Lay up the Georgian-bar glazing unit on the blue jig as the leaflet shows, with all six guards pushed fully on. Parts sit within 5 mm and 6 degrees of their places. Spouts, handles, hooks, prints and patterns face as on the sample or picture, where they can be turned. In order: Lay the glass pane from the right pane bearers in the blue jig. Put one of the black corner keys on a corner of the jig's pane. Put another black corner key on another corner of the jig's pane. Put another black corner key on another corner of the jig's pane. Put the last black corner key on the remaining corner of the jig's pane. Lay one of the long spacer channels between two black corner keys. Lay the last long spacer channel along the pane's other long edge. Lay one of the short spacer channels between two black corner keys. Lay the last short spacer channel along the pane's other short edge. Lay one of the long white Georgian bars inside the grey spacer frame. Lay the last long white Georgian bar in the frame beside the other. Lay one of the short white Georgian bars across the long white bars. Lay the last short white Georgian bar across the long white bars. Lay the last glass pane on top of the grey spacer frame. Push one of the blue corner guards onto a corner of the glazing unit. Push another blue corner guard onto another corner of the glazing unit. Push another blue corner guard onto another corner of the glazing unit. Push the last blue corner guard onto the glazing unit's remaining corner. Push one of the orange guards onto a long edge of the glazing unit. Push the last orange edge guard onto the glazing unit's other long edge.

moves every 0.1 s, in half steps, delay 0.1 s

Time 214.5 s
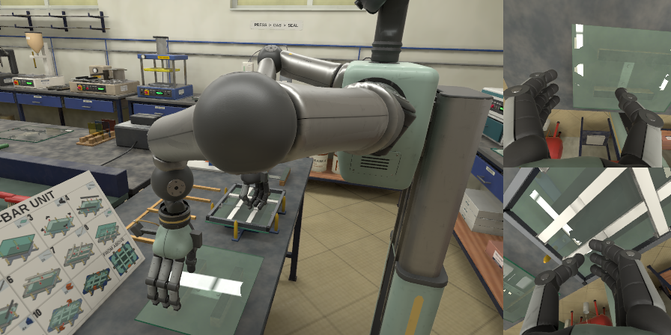C520 R505621487499600500577501564007t500487645i523512646m500512646r477511646e520508548 L466615384500600500528500596090t500554645i523448647m500447647r477448647e501515327

hold
hold
R504496512500496500500
R506494533500492500500
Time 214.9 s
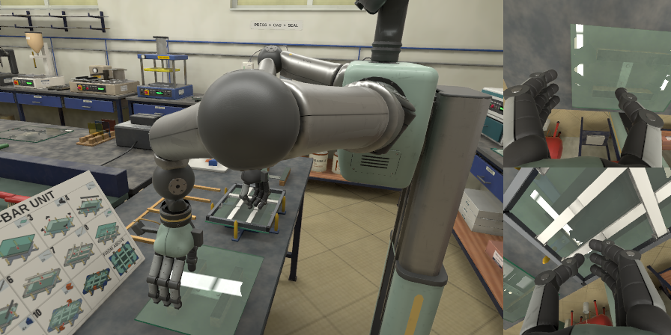C520 R505621488499600500576501565007t500487645i523512646m500512646r477511646e520508548 L466615384500600500527500596090t500554645i523448647m500447647r477448647e502515327

R511494564500488500500
R515494589500482500500
R518494610500476500500
R518494623500472500500e593516600
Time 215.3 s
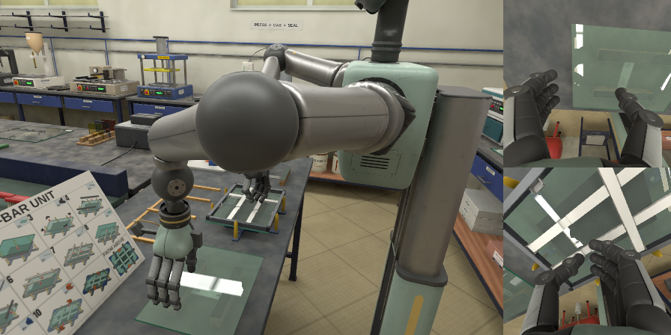C520 R507620503499600500568501573007t500487645i523512646m500512646r477511646e532506563 L466615384500600500528500596090t500554645i523448647m500447647r477448647e501515327

R521496627500470500500e610538604
R521498627500470500500e615542591
R521498627500470500500e611532568
R521504627501470498500
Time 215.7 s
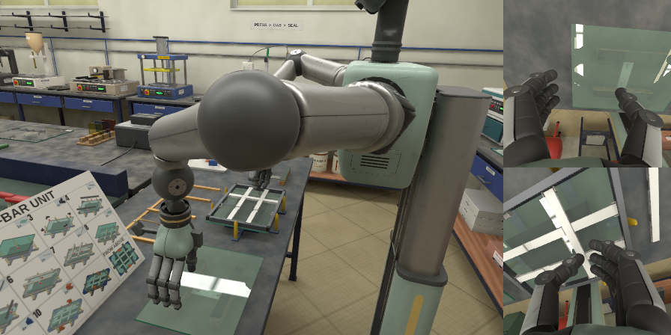C520 R510619527498600499553501585007t500487645i523512646m500512646r477511646e550512579 L467615384500600500527500596090t500554645i523448647m500447647r477448647e502515327

R517516615501474498500
R513528600502476501500e562530524
R512544580502480501500e546540518
R512554562500486500500e529542511
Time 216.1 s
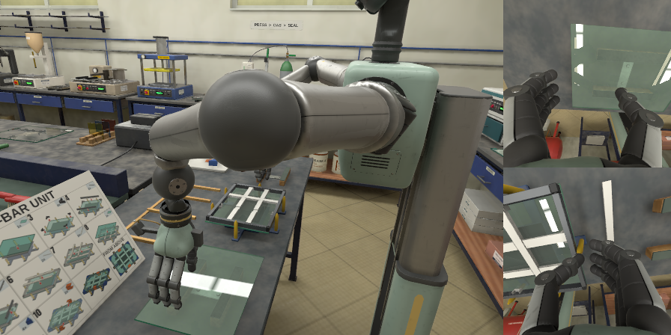C520 R514624555499600499534501594007t500487645i523512646m500512646r477511646e572520589 L467615384500600500527500596090t500554645i523448647m500447647r477448647e501515327

R508550545500490500500e514536505 Le497500505
R506540529502492501500
R502526514
R502514504
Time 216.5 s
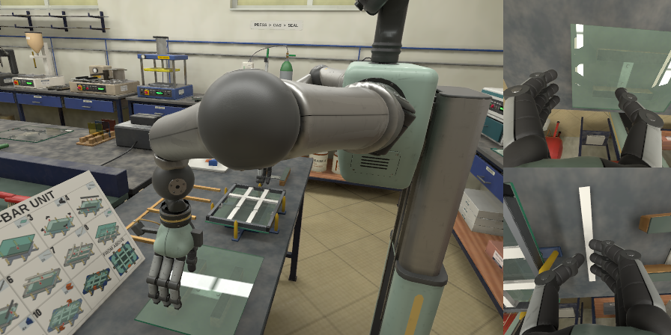C520 R515634564499600499527501596007t500487645i523512646m500512646r477511646e575525590 L467615384500600500528500596090t500554645i523448647m500447647r477448647e501515327

hold
R501500498
hold
hold
hold
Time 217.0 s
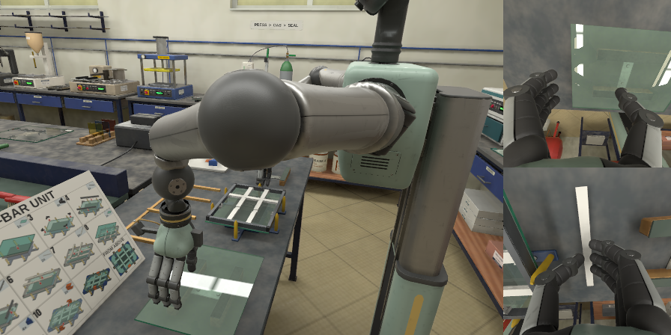C520 R515636564499600500527501596007t500487645i523512646m500512646r477511646e574526590 L467615384500600500528500596090t500554645i523448647m500447647r477448647e502515327

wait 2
R503500500
R503502500
R503508502
R503510502
R503514502
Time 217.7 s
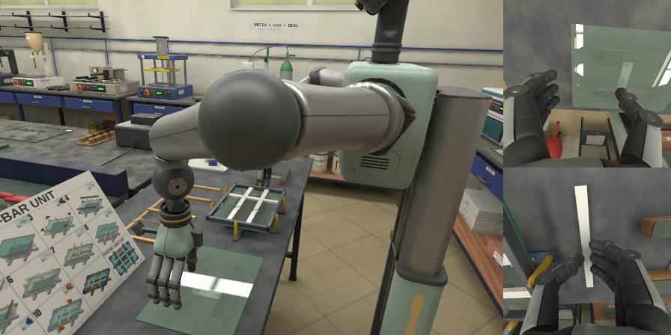C520 R515637565499600500527501596007t500487645i523512646m500512646r477511646e574527590 L467615384500600500528500596090t500554645i523448647m500447647r477448647e502515327

R503516502
R503514500
R501510498t500502500i500499500m500499500r500499500
R503504500t500505500i500495500m500496500r500496500
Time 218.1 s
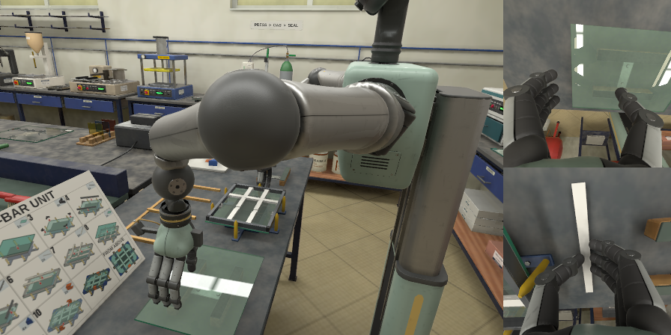C520 R515641565499600500527501596007t500487645i523512646m500512646r477511646e573528589 L467615384500600500528500596090t500554645i523448647m500447647r477448647e502515327

Rt500505500m500496500
Rt500505500i500495500m500495500r500496500
Rt500505500i500501500m500495500r500495500
Rt500503499i500499500m500499500r500499500 L502498501
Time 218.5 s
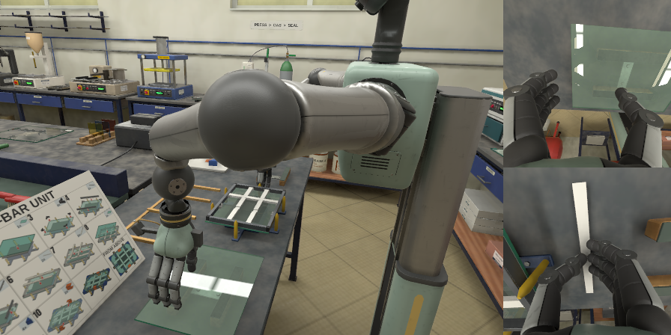C520 R515640565499600500527501596000t500492646i523508647m500508647r477507647e573528589 L467615384500600500528500596090t500554645i523448647m500447647r477448647e502515327

Rt500506496i500497498m500497498r500497498
Rt500511494i500494497m500495497r500495497
Rt500512494i500493497m500494497r500494497
R503498500
R501492498
R501480496500506500500
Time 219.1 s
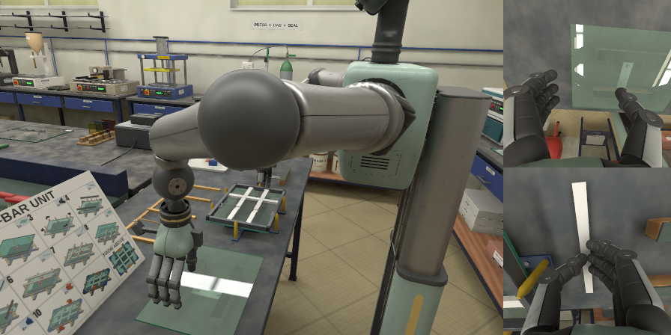C520 R515640565499600500527501596000t500492645i523508646m500508646r477508646e573528589 L466615384500600500528500596090t500554645i523448647m500447647r477448647e501515327

R500466490500512500500
R497450483500522500500
R496438475501530498500
R493434468501540498500
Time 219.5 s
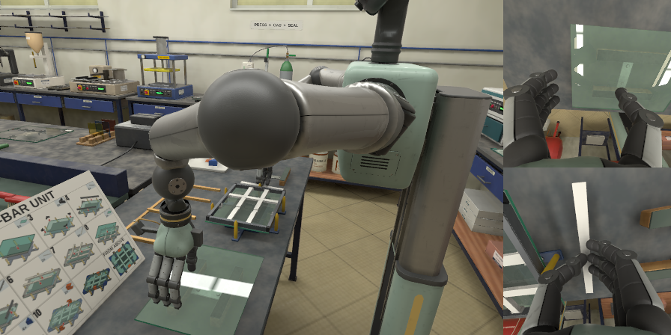C520 R514630561499600500542500591000t500492645i523508646m500508646r477508646e575525590 L467615384500600500528500596090t500554645i523448647m500447647r477448647e501515327

R492436460500550500500
R489448453500562500500e475478494
R488462448500572500500e464482489 Le496500502
R488480440498580499500e453492484
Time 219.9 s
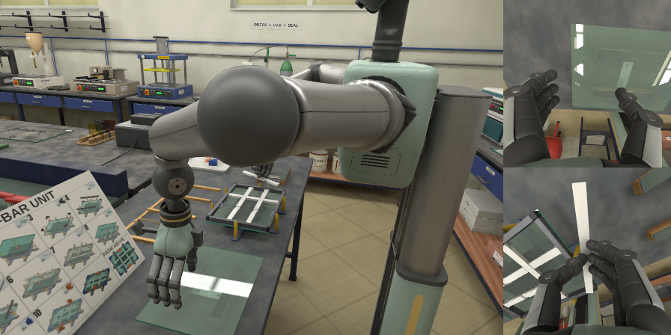C520 R512619553499600500573501569000t500492645i523508646m500508646r477508646e572522589 L467614384500600500528500596090t500554645i523448647m500447647r477448647e501515327

R488494438498584499500
R486498436500586500500
R487502435500588500500e440502475
R487502435500588500500e436488469
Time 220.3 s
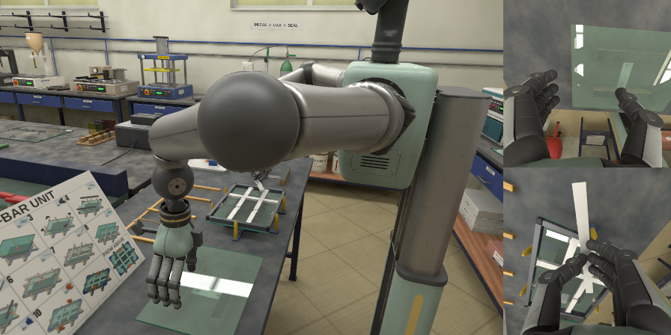C520 R509618537499600500600501504000t500492645i523508646m500508646r477508646e559521584 L466615384500600500528500596090t500554645i523448647m500447647r477448647e501516327

R487502435500588500500e439490469
R487504435500588500500e441504469
R486504436500588500500e444512468
R486504436500590500500e440494460
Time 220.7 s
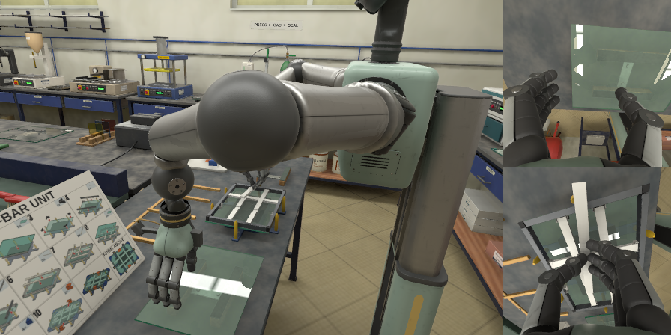C520 R505619523500600500581500442000t500492645i523508646m500508646r477508646e546521578 L466615384500600500528500596090t500554645i523448647m500447647r477448647e501516327

R486502436500590500500e441488456
R486500434500590500500e445502456
R487502435500590500500e450512457
R488504438499586502500e452498454
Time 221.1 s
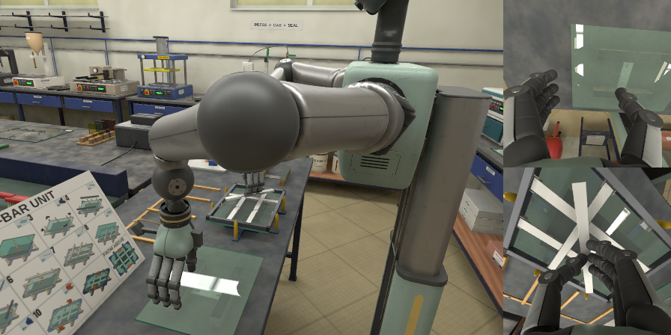C520 R502620509500600500527500404000t500492645i523508646m500508646r477508646e534520568 L466615384500600500528500596090t500554645i523448647m500447647r477448647e502516327

R489506443499580502500e456496454
R492508455500566500500e464506460
R496510468500546500500e475514470
R497508480499528502500
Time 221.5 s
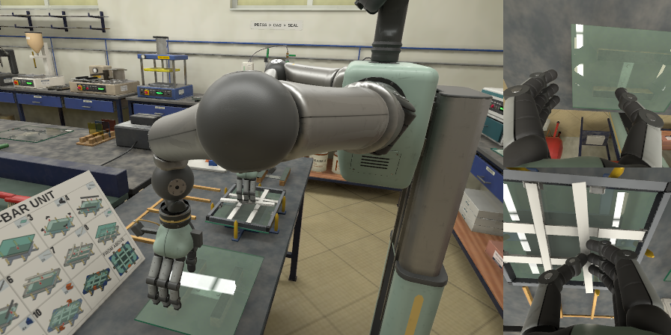C520 R500622498500600500479500402000t500492645i523508646m500508646r477508646e526521559 L466615384500600500528500596090t500554645i523448647m500447647r477448647e501516327

R500506493499514502500
hold
hold
R502498501500500500500
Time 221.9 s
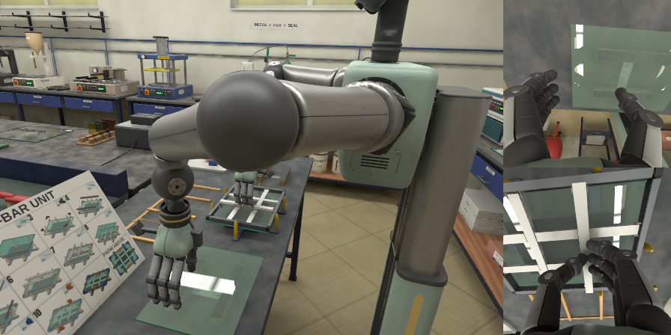C520 R499623497500600500473500404000t500492645i523508646m500508646r477508646e525522559 L466615384500600500528500596090t500554645i523448647m500447647r477448647e501515327

hold
hold
hold
hold
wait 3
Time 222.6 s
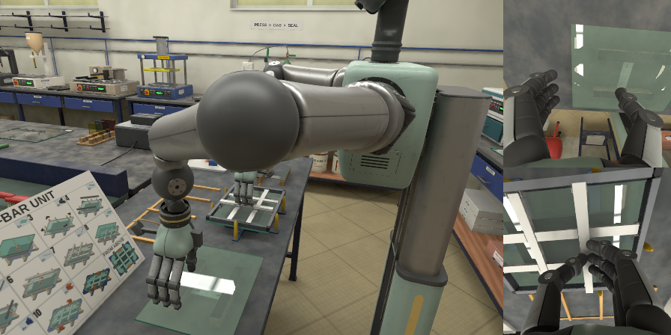C520 R499623497500600500473500404000t500492645i523508646m500508646r477508646e525522559 L466615384500600500528500596090t500554645i523448647m500447647r477448647e501515327

R503500502
hold
hold
R504498501
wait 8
R502500501
R500502503
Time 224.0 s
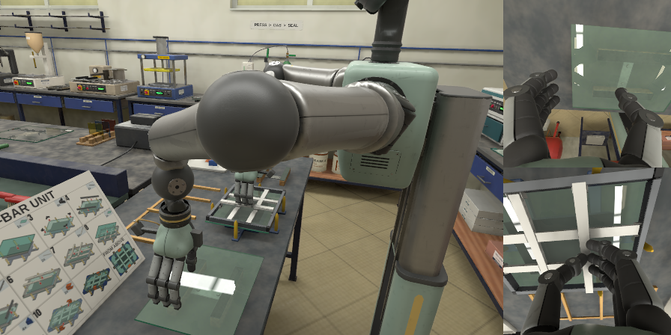C520 R499623497500600500473500404000t500492645i523508646m500508646r477508646e525522559 L466615384500600500528500596090t500554645i523448647m500447647r477448647e501515327

R502506504
R502510504
R502512501
R502514501
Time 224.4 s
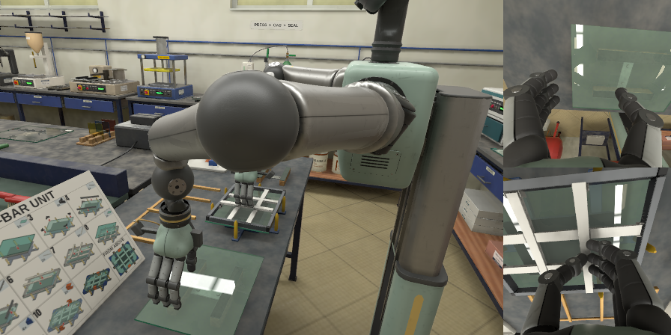C520 R499625497500600500473500404000t500492645i523508646m500508646r477508646e525523559 L466615384500600500528500596090t500554645i523448647m500447647r477448647e501515327

R502514501
R502514501
R503510502
R504508501
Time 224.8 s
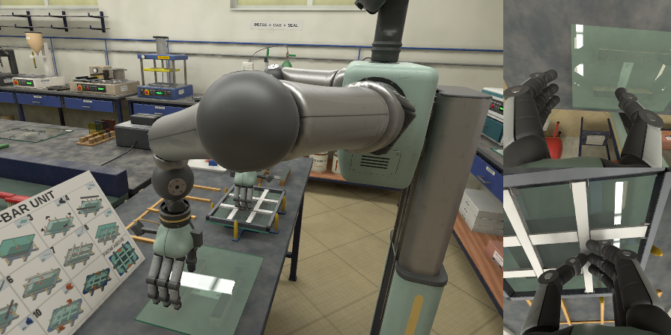C520 R499628497500600500473500404000t500491645i523508646m500508646r477508646e525525559 L466615384500600500528500596090t500554645i523448647m500447647r477448647e501515327

R504510501
R503512502
hold
hold
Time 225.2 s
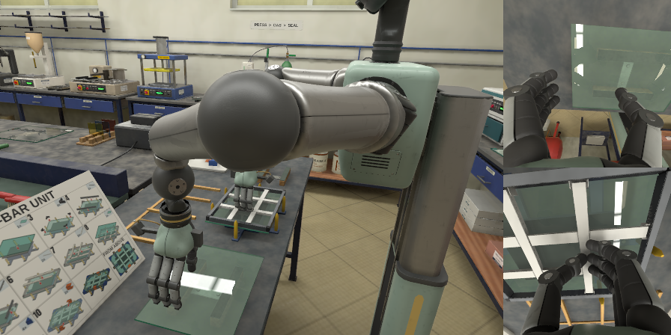C520 R499628497499600500472500404000t500491645i523507646m500507646r477507646e525525559 L467615384500600500528500596090t500554645i523448647m500447647r477448647e501515327

R503506502
R503500502
hold
hold
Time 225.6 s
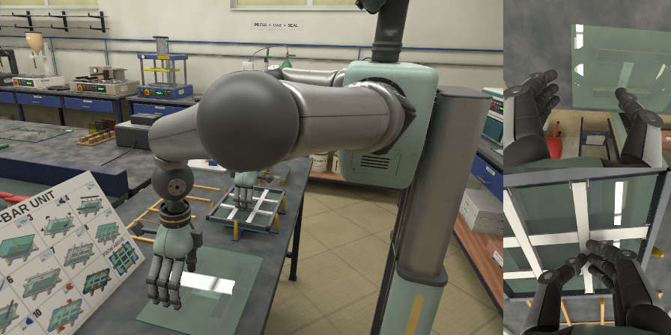C520 R499628497500600500472500404000t500491645i523508646m500507646r477507646e525525559 L466615384500600500528500596090t500554645i523448647m500447647r477448647e501516327

hold
hold
hold
hold
R503498502t500511495i500495498m500496498r500496498 L500502500503500500500
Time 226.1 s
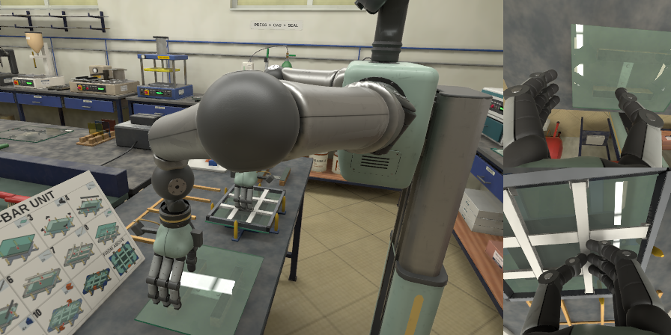C520 R499628497500600500473500404000t500491645i523508646m500507646r477507646e525525559 L466615384500600500528500596090t500554645i523448647m500447647r477448647e501515327

R503496502t500504497i500500499m500500499r500500499 L496506499507500497500
Rt500496499i500505500m500505500r500505500 L490512498512500496500
Rt500493500i500506500m500506500r500506500 L485518497520500497500e518526481
Rt500492501m500505501r500506501 L482526495522498496500e518530481
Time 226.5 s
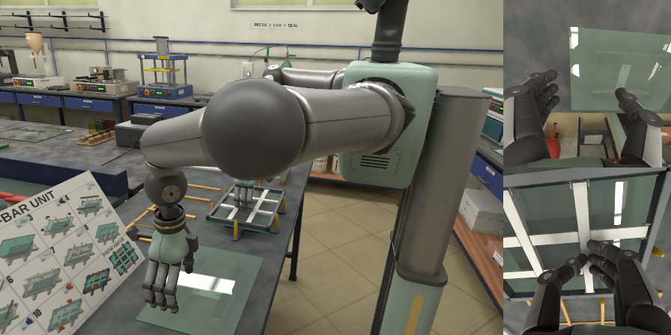C520 R499628498500600500473500404004t500489644i523511646m500511646r477511646e525525559 L464618384502600510528490596090t500554645i523448647m500447647r477448647e504519324

R503498500t500495501r500503501 L479532495523498495500e512526486
R503496500 L482530497521500495500e505526496
R502492501 L488524499514500498500
R500486503 L494514501508500499500
